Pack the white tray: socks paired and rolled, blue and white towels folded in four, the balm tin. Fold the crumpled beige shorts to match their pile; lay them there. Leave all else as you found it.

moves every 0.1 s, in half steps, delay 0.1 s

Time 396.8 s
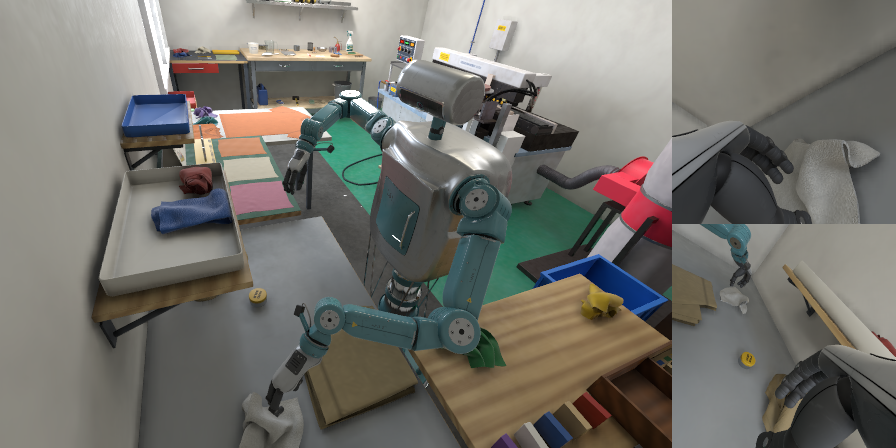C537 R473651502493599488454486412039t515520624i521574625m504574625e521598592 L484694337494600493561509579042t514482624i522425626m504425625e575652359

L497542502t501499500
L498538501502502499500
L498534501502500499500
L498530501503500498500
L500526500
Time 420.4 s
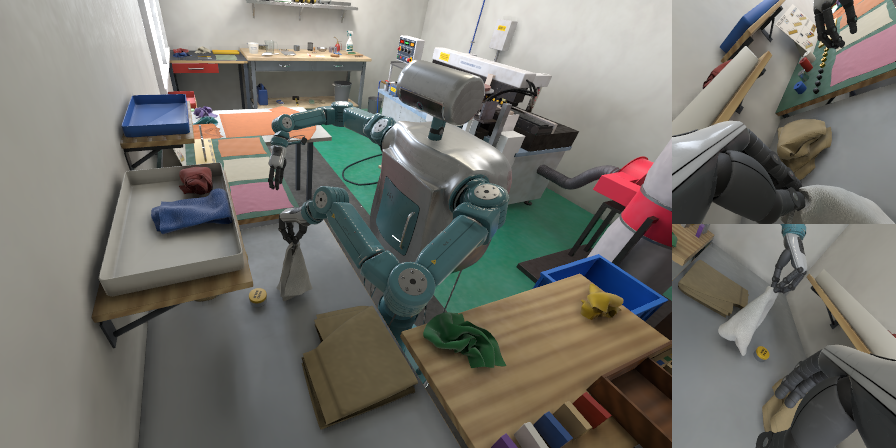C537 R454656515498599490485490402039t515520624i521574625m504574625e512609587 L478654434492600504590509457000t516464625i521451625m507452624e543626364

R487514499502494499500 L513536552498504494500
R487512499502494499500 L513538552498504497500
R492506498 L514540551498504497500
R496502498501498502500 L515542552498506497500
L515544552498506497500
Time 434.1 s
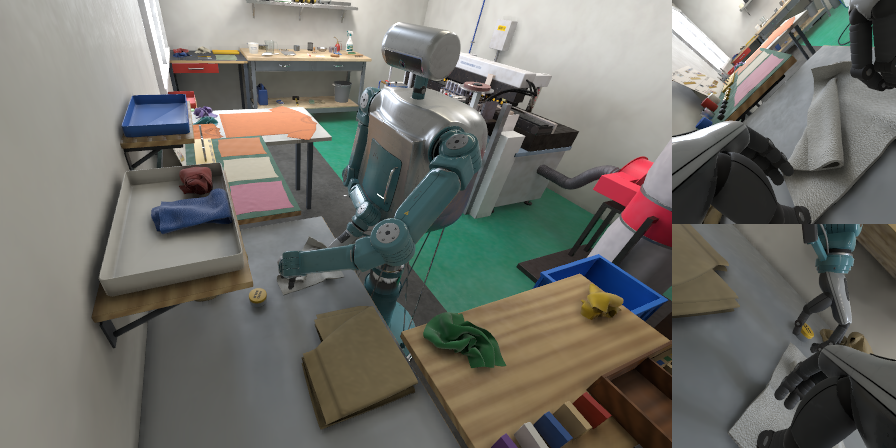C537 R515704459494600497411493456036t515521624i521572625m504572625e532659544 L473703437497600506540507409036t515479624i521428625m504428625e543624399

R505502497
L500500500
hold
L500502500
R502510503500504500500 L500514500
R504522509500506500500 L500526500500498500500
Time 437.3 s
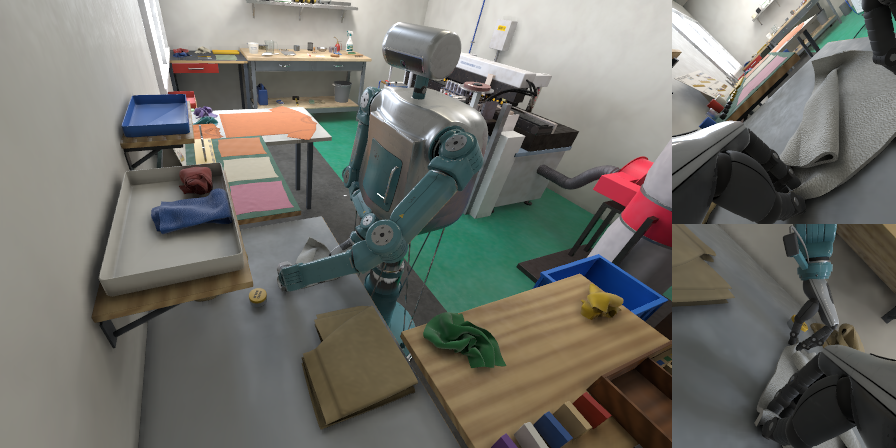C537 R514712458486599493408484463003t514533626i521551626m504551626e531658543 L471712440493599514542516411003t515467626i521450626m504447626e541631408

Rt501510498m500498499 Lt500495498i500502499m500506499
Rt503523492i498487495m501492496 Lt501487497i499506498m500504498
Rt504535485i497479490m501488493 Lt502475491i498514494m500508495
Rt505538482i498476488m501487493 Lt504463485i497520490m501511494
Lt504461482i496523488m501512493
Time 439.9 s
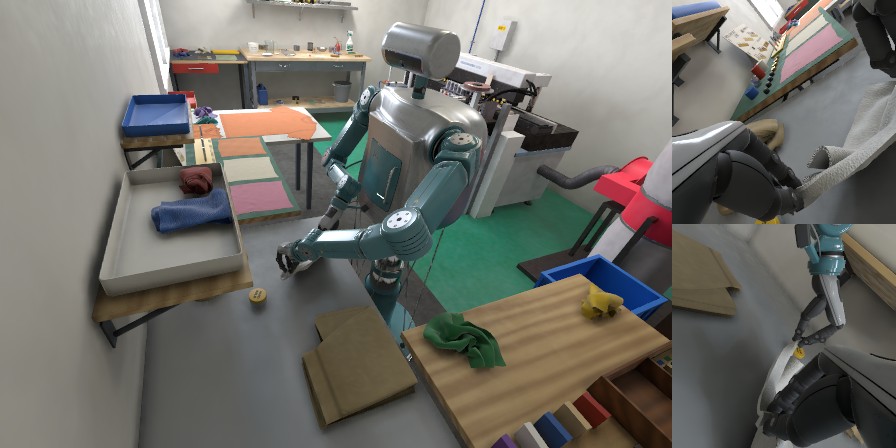C537 R503689475494600493435491425000t515535626i521550625m507549626e507650569 L474689439494600506576509435000t514464625i522450626m502451624e546606386

R478466524503478498500 L511468502498476497500
R480466520502478499500 L509466503498476497500
R481466518502478499500e459460525 L509466503499476498500
R479466516502478499500 L512466504501476497500
R478468514503478498500 L514468503501476497500
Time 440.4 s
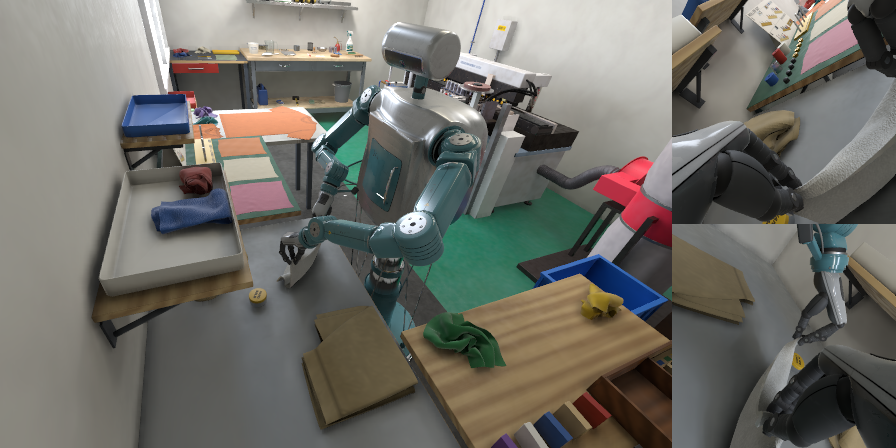C537 R496679482496600494454493411000t515535626i521550625m507549626e494639579 L477679440495600503589506454000t514464625i522450625m502451625e553608382

R478468514503478498500 L515468504499476498500
R478466514502478499500 L515468504499476498500
R478466514502478499500 L516466506501476497500i496524488
R477466513502478499500 L519466507501476497500
R476466511502478499500 L519468507499476498500t506462482
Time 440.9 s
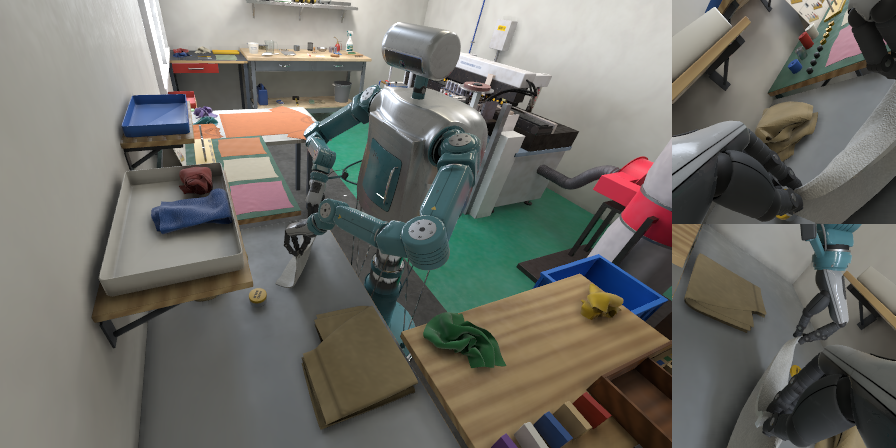C537 R491670486498600496473495404000t515535626i521550625m507549626e486628584 L482670442496600502597504475000t513464625i522451625m502451625e556609381

R476468511503478501500 L519468507499476498500m503510495e496494501
R478468510503478501500 L520466508499476498500e491492501
R478466510503478498500 L522466507501476497500
R478466507503480498500 L523466509501476497500
R477466505502480499500 L523468509498476497500
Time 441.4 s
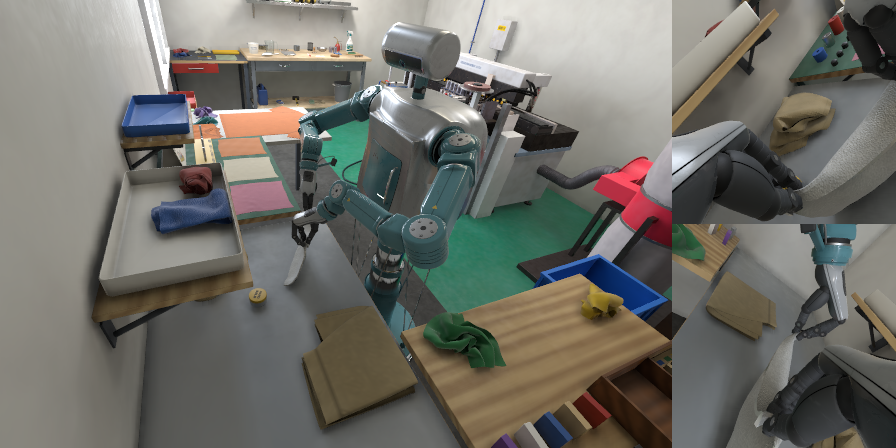C537 R485661489499600498493498400000t516535626i521550625m507549626e481618586 L487661443497600501600503498000t513463625i522452625m502451625e554608382

R479468504502478499500 L524466511498476497500
R478466503503478501500 L525466510501476497500
R477466501503478501500 L525466510501476497500
R478468500502480499500 L524470508498478497500
R488480501502486499500 L515482504
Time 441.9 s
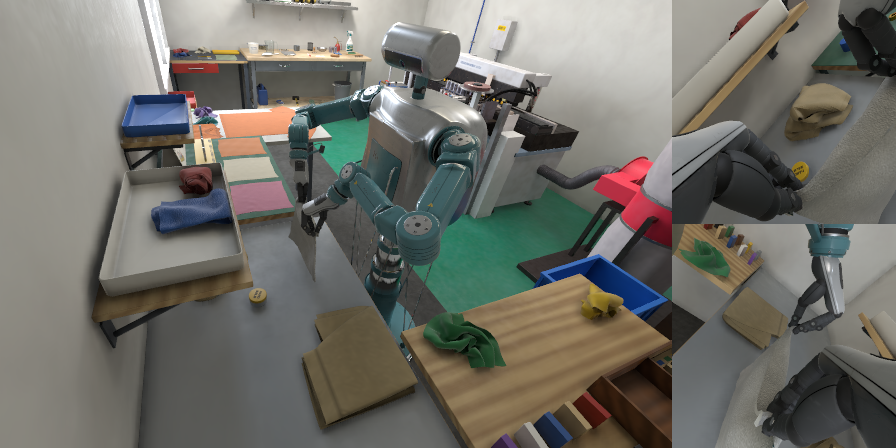C537 R479652490499600500513500401000t516535626i521550625m507548625e477611584 L494652446499600501598501520000t513463625i522452625m502451625e549607384

L504492502500496500500
R500500500
hold
L500502500499500498500
hold
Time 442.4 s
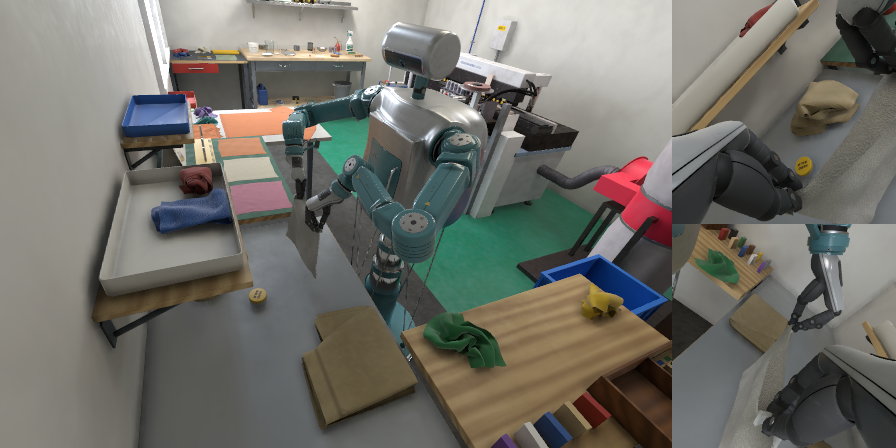C537 R478650490500600500517500402000t516535626i521550625m507548625e476611584 L495650446499600500597500524000t513463625i522452625m502451625e549607385

hold
hold
hold
hold
hold
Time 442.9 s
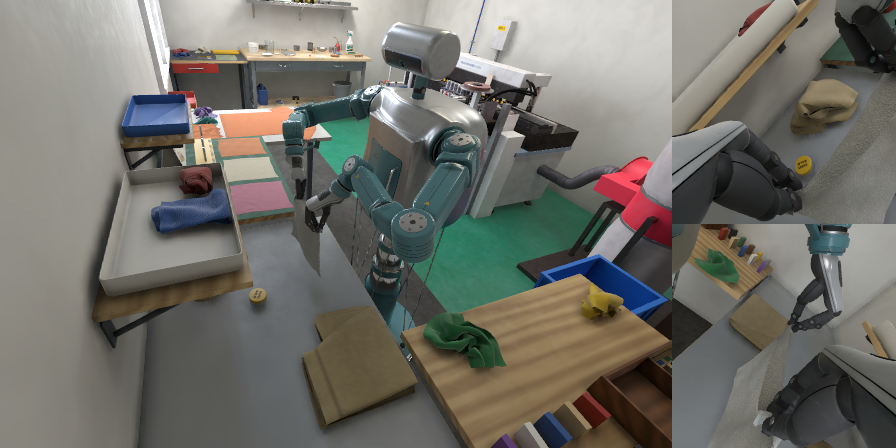C537 R478650490500600500517500401000t516535626i521550625m507548625e476611584 L495651446500600500597500524000t513463625i522452625m502451625e548607385

hold
hold
hold
hold
hold
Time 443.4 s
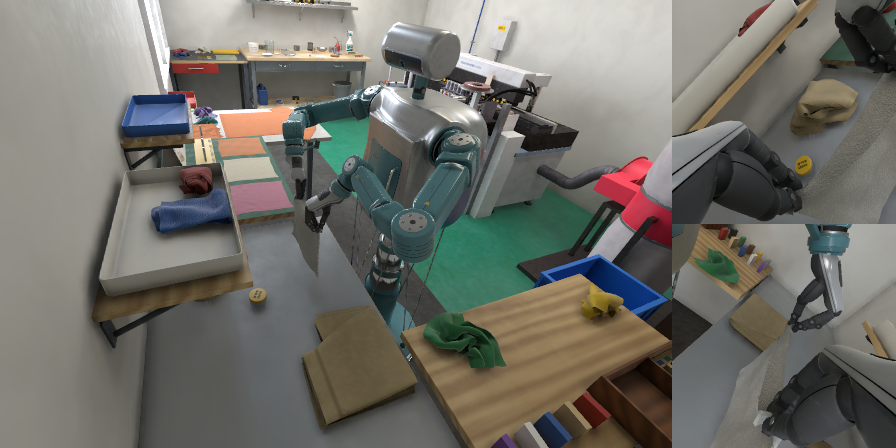C537 R478650490500600500517500401000t516535626i521550625m507548625e476611584 L495651446500600500597500524000t513463625i522452625m502451625e548607385

hold
hold
hold
hold
hold
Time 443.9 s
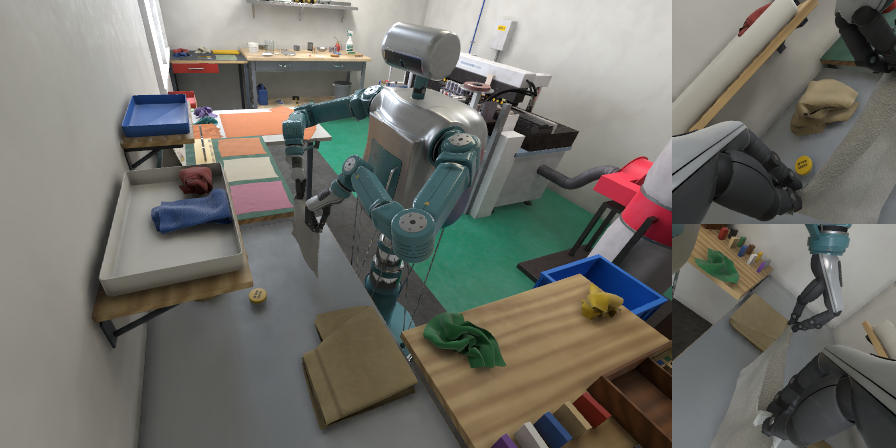C537 R478650490500600500517500401000t516535626i521550625m507548625e476611584 L495651446500600500597500524000t513463625i522452625m502451625e548607385

hold
hold
hold
hold
hold
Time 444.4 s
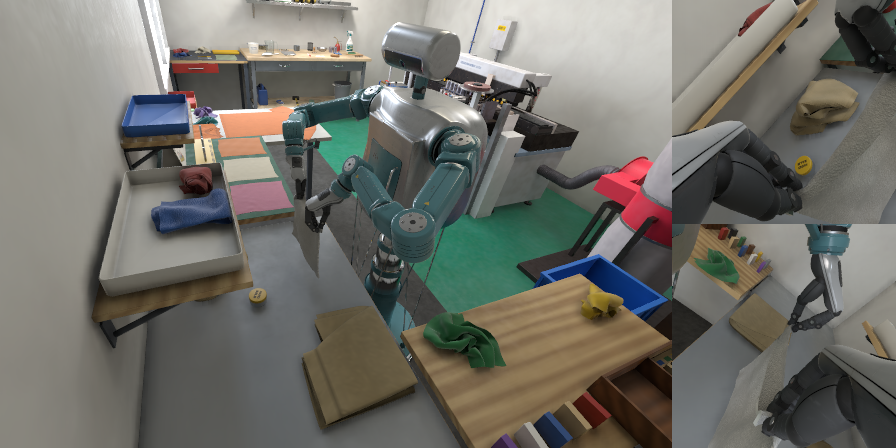C537 R478650490500600500517500401000t516535626i521550625m507548625e476611584 L495651446500600500597500524000t513463625i522452625m502451625e548607385

hold
hold
hold
hold
hold
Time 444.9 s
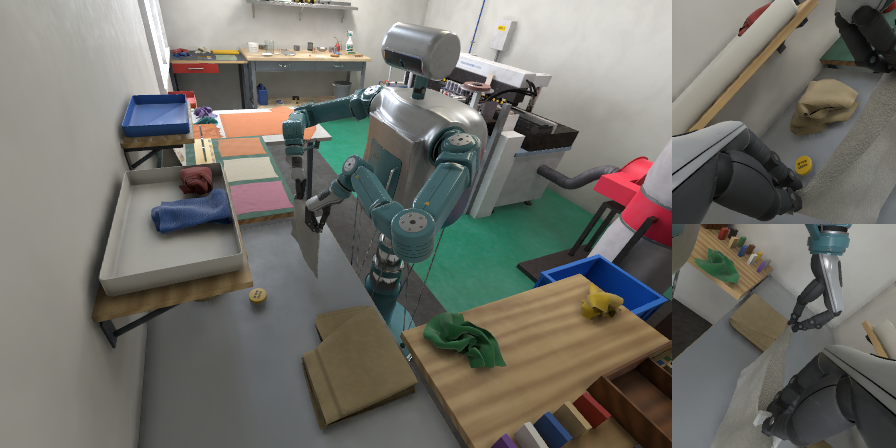C537 R478650490500600500517500401000t516535626i521550625m507548625e476611584 L495651446500600500597500524000t513463625i522452625m502451625e548607385

R517504508 L520502508
R536506515 L536506515
R539508515 L539510515e503508501
R530510513 L532512512500498500500e499506503
R520514508 L520512508
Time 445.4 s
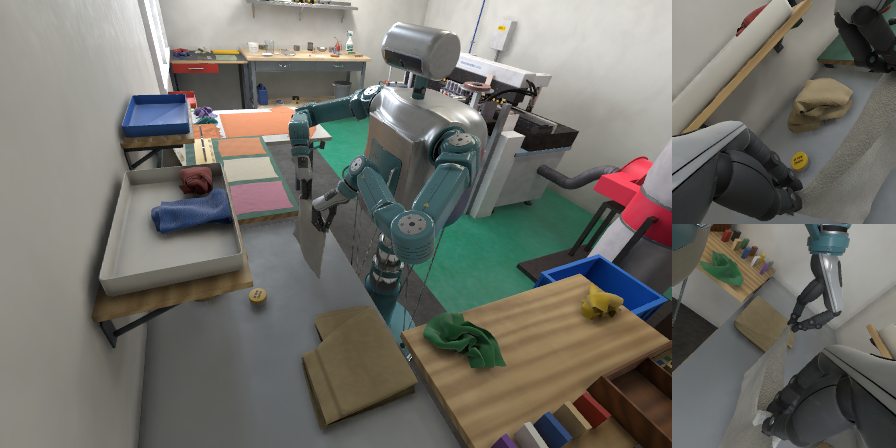C537 R484652492499600500517500401000t516535626i521550625m507548625e478612587 L502652449500600500597500524000t513463625i522452625m502451625e549609385

R512514504 L511514505
R502514499 L500516500
R491516497 L491516497
R478520493 L480518492499500503500
R471522488 L471522488
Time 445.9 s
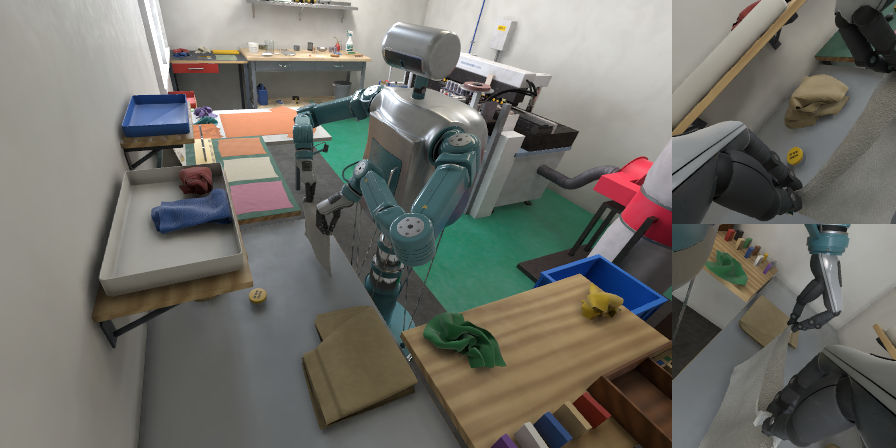C537 R485656493500600500517500401000t516535626i521550625m507548625e479614587 L502656449500600500597500524000t513463625i522452625m502451625e550611385

R464522485 L466524484499500503500
R460522483 L460524483499500503500
R460524483e492502481 L460524483499500503500
R460526486 L461524485499500503500
R461526485 L463524484499500503500
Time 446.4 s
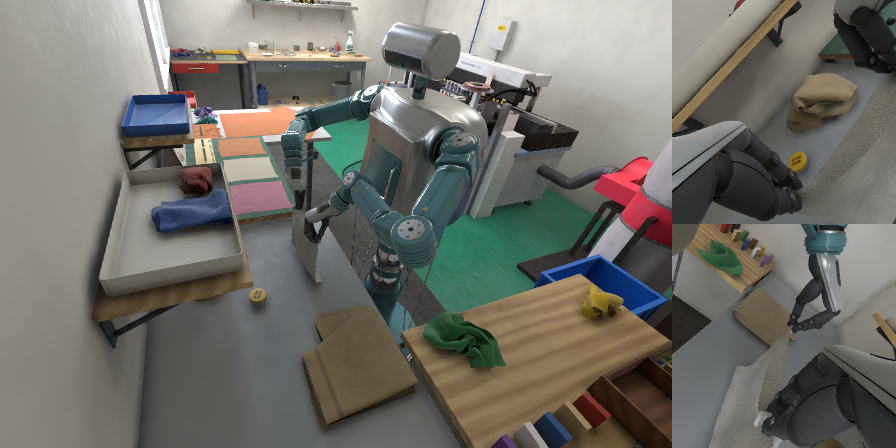C537 R475662489500600500517500401000t516535626i521550625m507548625e478615582 L492662445497600499597503524000t513463625i522452625m502451625e550612386

R461526485 L464526485499500503500
R461528485 L464528485499500503500e496502505
R461530485 L461530485499500503500e494502506
R461530485 L458530484501500504500e494506506
R461530485 L461532485
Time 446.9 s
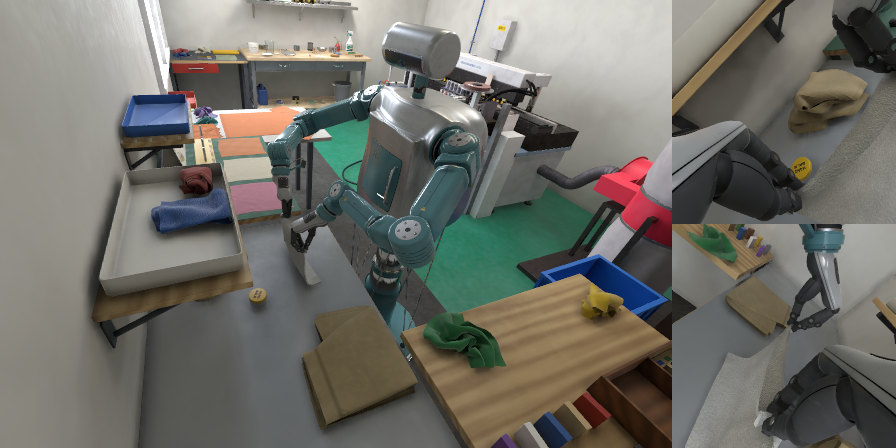C537 R465670484500600500517500402000t516535626i521550625m507548625e477618575 L482670441495600498597505524000t513463625i522452625m502451625e549614387

R461528485 L463528484499500503500
R464528485 L466526484
R468528488 L470526487499500503500
R471526488 L471526488499500503500
R471524488 L472526490499500503500
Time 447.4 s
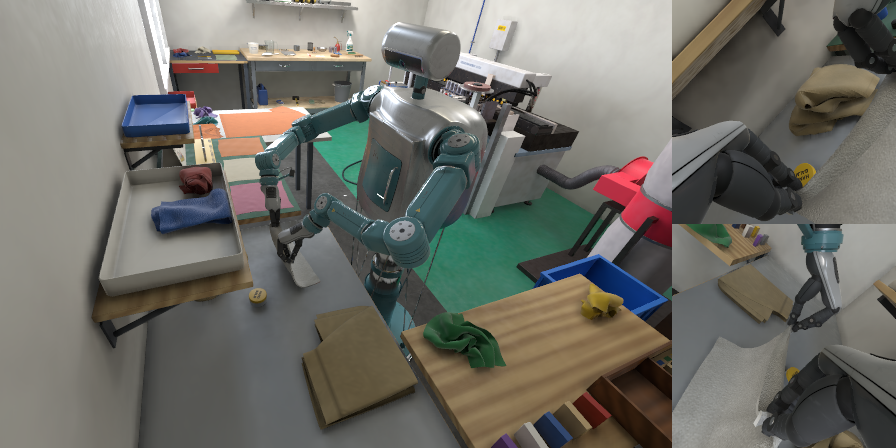C537 R455678481500600500517500402000t516535626i521550625m507548625e476621568 L473678437494600498597507524000t513463625i522452625m502451625e547616390

R471526488 L473526489499500503500
R473526489 L473526489499500503500
R475524490 L475524490499500503500
R476522492 L476524489499500503500
R477524491 L479524490e491504511
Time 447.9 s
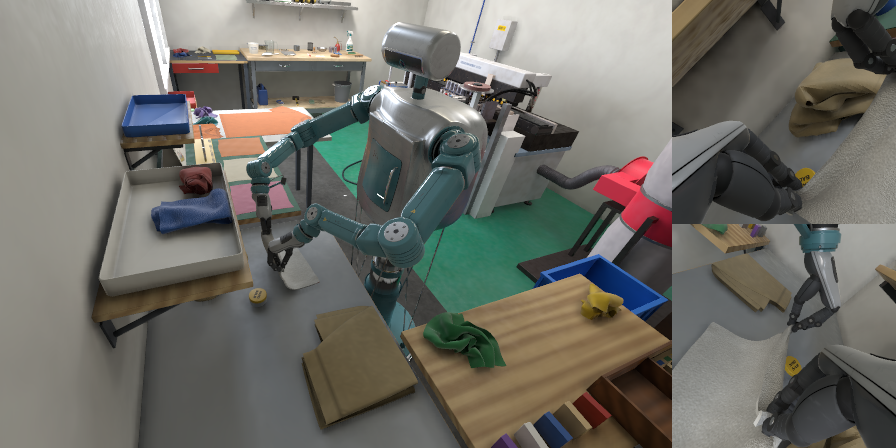C537 R448684478500600500517500402000t516535626i521550625m507548625e477623560 L465684434492600498597509524000t513463625i522452625m502451625e545619393

R479524490 L480522492499500503500e491504511
R481522493 L480520492e492506510
R488512496 L489514495
hold
L500500500
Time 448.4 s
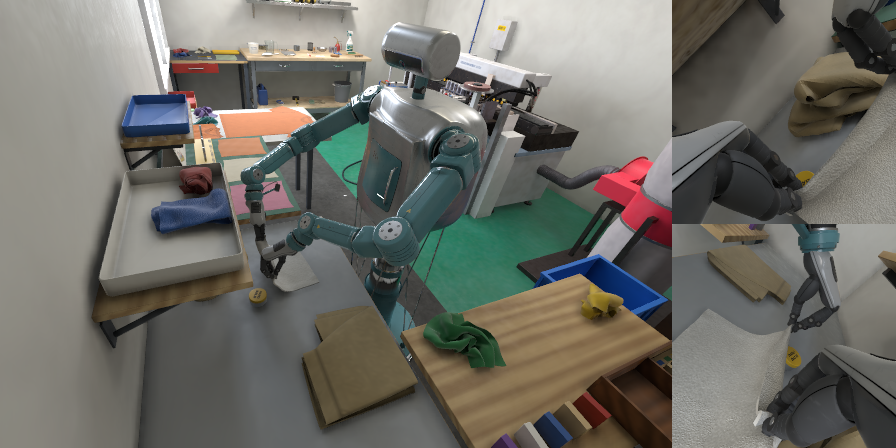C537 R443689476500600500517500401000t516535626i521550625m507548625e477624554 L461689433490600497597510524000t513463625i522452625m502451625e543620395

hold
hold
R506502506500496500500 L509500506501496502500
R515502512497494499500 L520502513501494502500
R519504514497494499500 L527504516500492500500
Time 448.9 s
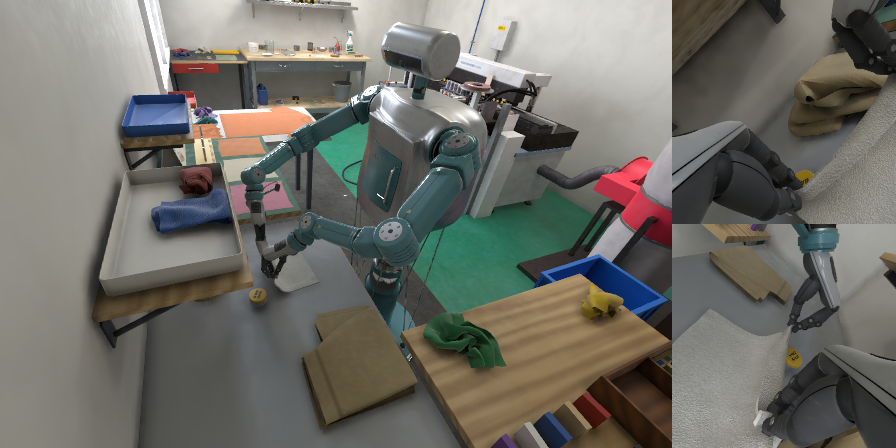C537 R444689476500600500519500402000t516535626i521550625m507548625e477624555 L462690433490599498596510526000t513463625i522452625m502451625e544621395

R522506515497494499500 L530504516500492500500
R522508515497492499500 L530506516500494500500
R522508515497492499500 L530510516500494500500
R524510515499494498500 L530510516499494498500
R525512517499494498500 L530510516499492498500e503510505
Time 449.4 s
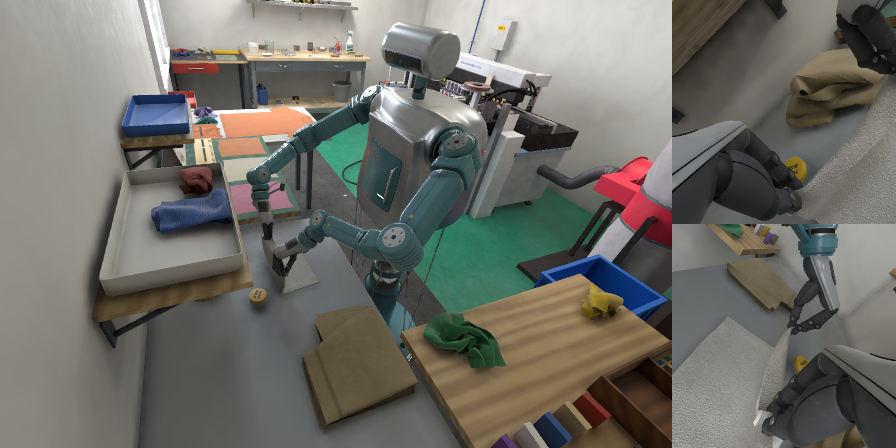C537 R451691481500600497525497403000t516535626i521550625m507548625e479627562 L471691438490599497594510532000t513463625i522452625m502451625e547625396

R528516517499492498500 L532514520500492500500e506512506
R531518518500492500500 L535518520500494500500e510516508
R534520518500492500500 L537522519500494500500e511520509
R534524518500492500500 L535526520500494500500
R531526518500492500500 L532526520500494500500
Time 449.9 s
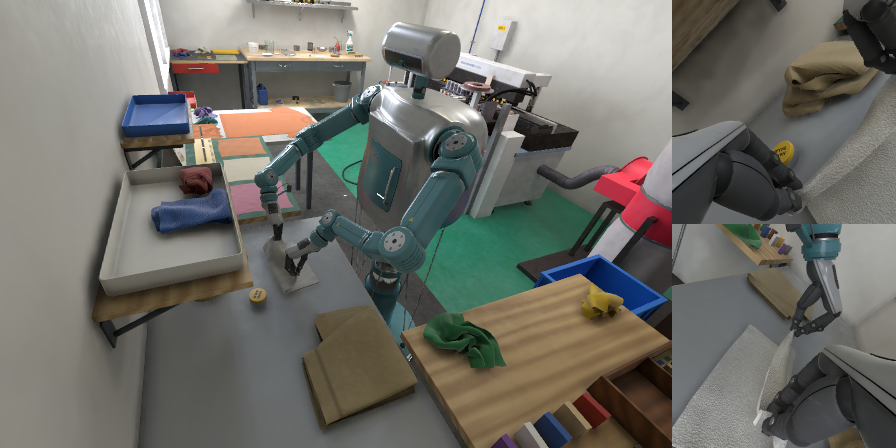C537 R459696485501600497532497405000t516535626i521550625m507548625e482629568 L480696443490599496592511538000t513463625i522452625m502451625e550630398

R530524516500492500500e507504514 L531524518500494500500
R526520514500494500500 L529520515
R522518512499496498500 L525518512500498500500
R519518511499496498500 L522518512500498500500m503511494
R518516509500496500500 L519516511
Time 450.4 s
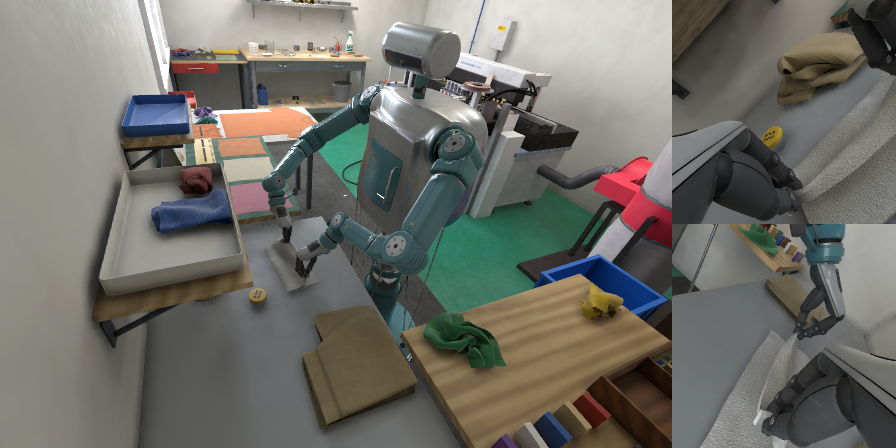C537 R466702489501600496537496407000t516535626i521550625m507548625e484631571 L487702447490599496591511541000t513462625i522452625m503451625e553634400

R518514509502496499500 L518514509500498500500
R515514509502496499500 L515514509
R514514507500496500500 L515514509500498500500
R513514508500496500500 L514514507500496500500
R512512507500496500500 L512512507
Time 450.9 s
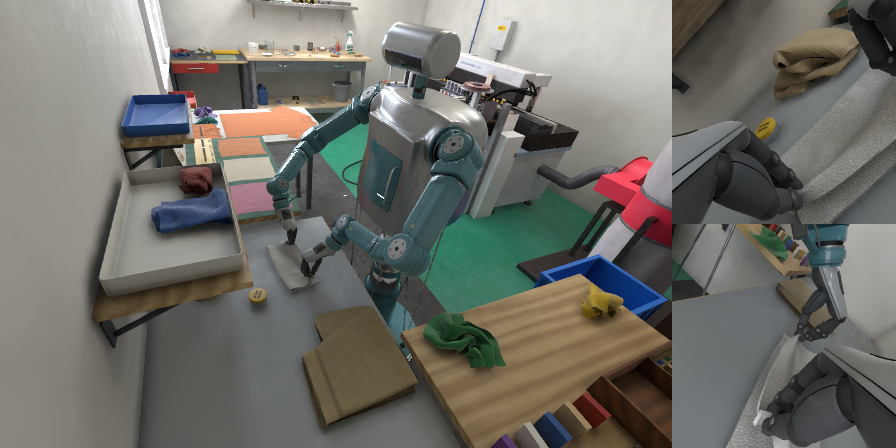C537 R470706491501600497540496409000t516535626i521550625m507548625e486633573 L491706450490599496590511543000t514463625i522452625m508450626e555637402

R508510504 L508510504e496502505
R504506502500498500500 L504506502
hold
hold
hold
R497506499 L499506498500498500500
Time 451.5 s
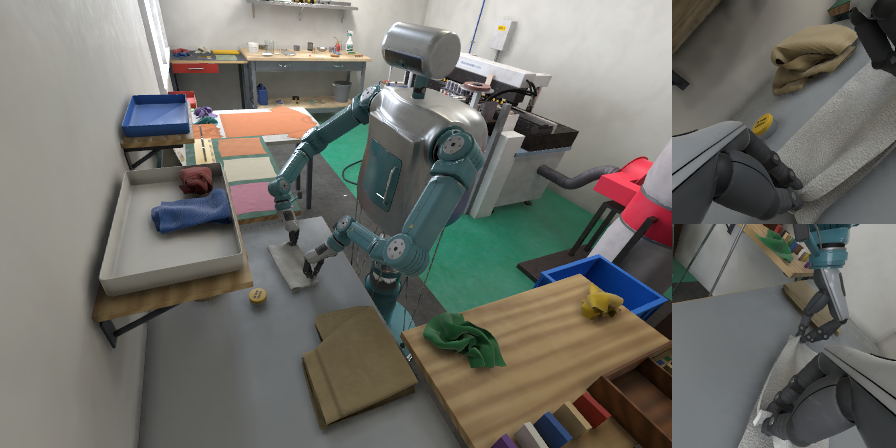C537 R471707492502600497542496409000t516535626i521550625m507548625e486633573 L493707450490599496590511543000t514463625i522452625m508450626e554638403

R496512501498498501500 L498512497
R496514501497496499500 L497516495500498500500
R496514501 L497514495500498500500
R497510499 L498508497
hold
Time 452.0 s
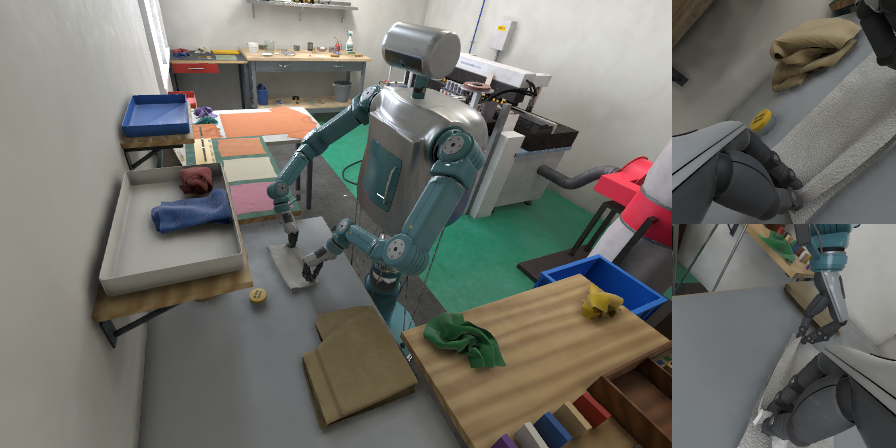C537 R470710492502600496543495410000t517535626i521550625m507548625e487635571 L492710449490599496589511545000t514463625i522452625m508450626e555639404

hold
R497500502t503536483i498478489 L503500501i496522489
R496500505t502527488i499486493m498495496 Lt504474489i497513494m497506496
R497500507t500508496i500503499m498507499 L506502501t502494496i499496499m498495498
R497500507t499494499i501515500m499513500 L507500503t501508499i499485501m499488499
R496498505t499492499m499516500 L508500504t501511499i497488499m499486499
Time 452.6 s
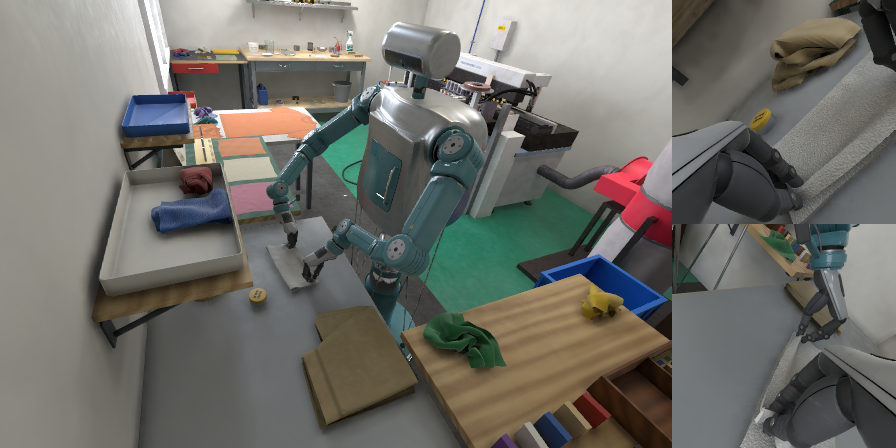C537 R469710493502600496543495410005t516535624i520555625m505555625e487634571 L493710450490599496589511545003t514463624i523446625m505444624e555639404

R496498505t499490500i502515499m499514500 L507498503t501513500i498484499m498486500
R497496507t500495500i501506500m499507500 L508498504t500506500i499492500m499494501
R496494508t500499500i500501500m500502500 L508496504i500496501
R496492508 L509492506t500499501m500501501
R496490508m500499500 L508488504i500501500m500501500
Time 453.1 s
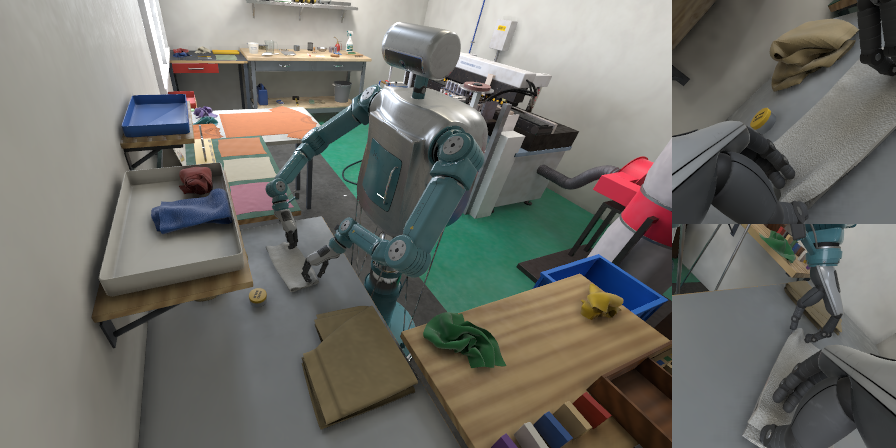C537 R468709495502600496543495410025t515527624i521567625m504567625e487634573 L495709451490599496589511545026t515474624i521433626m504433625e556639404

R497486507 L504484502t500499500i500501500
R498480504 L503480501
R499474503 L501474502
R498470501 L501470502e492488491
R498468501 L500468500
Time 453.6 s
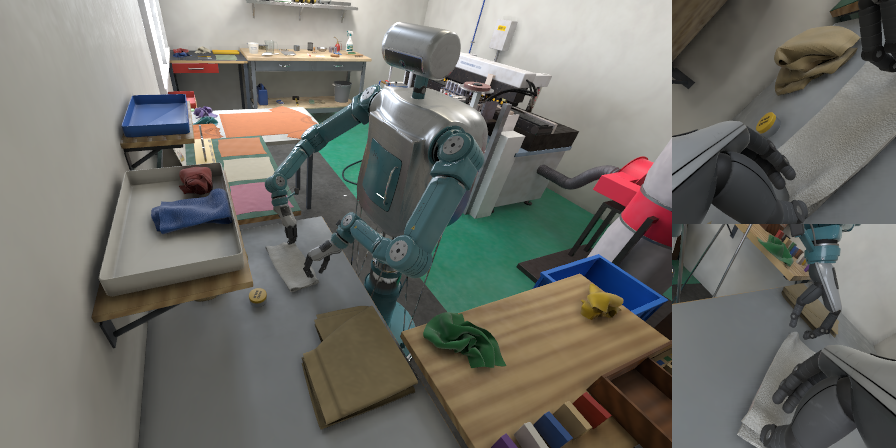C537 R468703496502600496543495410024t515527624i521566625m504567625e486631576 L496703452490599496589511545024t515473624i521434626m504433625e556638402

R498468504 L500468500
R498468511499506498500 L498472501499512498500
R498466516499514498500 L495476503499524498500
R499466524499518498500e501476545 L491478504501530497500
R499464534498518501500 L486480507501530497500
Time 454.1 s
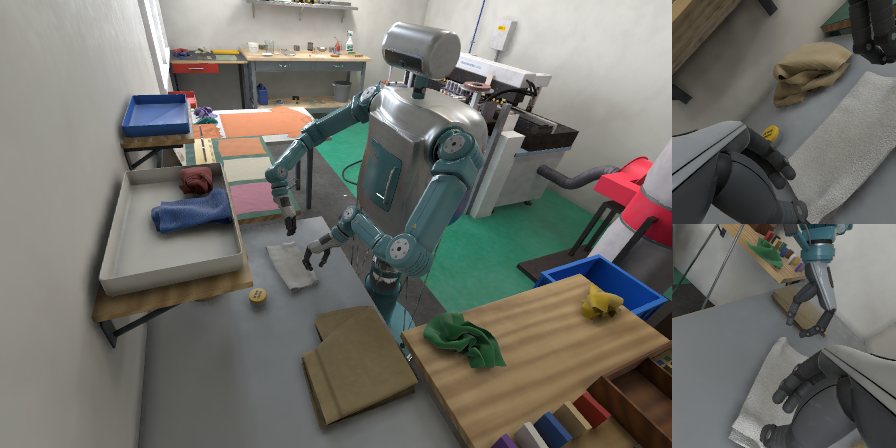C537 R467694499502600495536495407024t515527624i521566625m504567625e485627584 L495696452491600497594510532024t515473624i521434626m504433625e555633397

R497462543498518501500 L481480508501530497500
R497462550499518498500 L478480510501532497500e483466482
R496462555499516498500 L473482510501530497500e480466484
R498464554499516498500 L473484510502528499500e482470488
R499478534 L484490508502518499500
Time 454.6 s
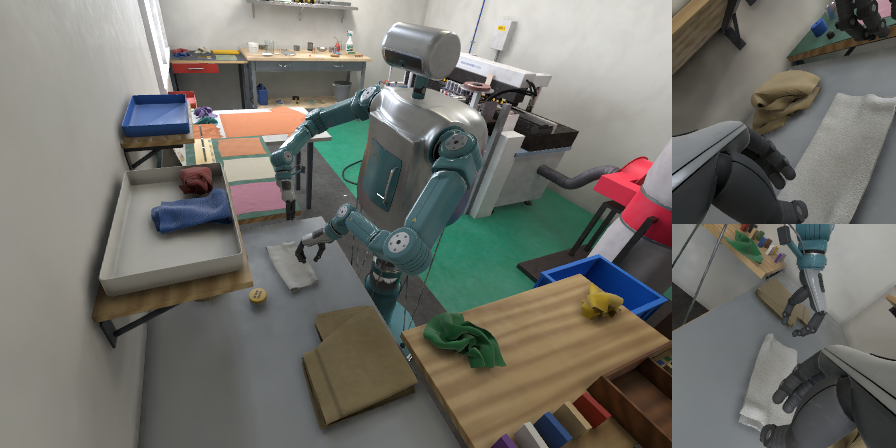C537 R466684512501600493520493402024t515527624i521566625m504567625e489618599 L489691455492600499600508504024t515473624i521434626m504433625e550625393

R501492512
R500500500500500500500
L499500498
L498500501500502500500t500503500i500497500m500497500
L489504509500514500500t500509500i500491500m500492500
